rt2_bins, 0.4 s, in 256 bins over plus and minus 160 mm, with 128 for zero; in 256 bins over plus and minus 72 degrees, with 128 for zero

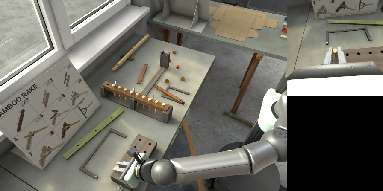R 642 -540 97, 0 -79 -62, -100 0 0, 14. Camera 932 -272 878, -61 -34 -72, -48 88 0

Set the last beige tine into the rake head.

0 121 121 163 128 128 131 255
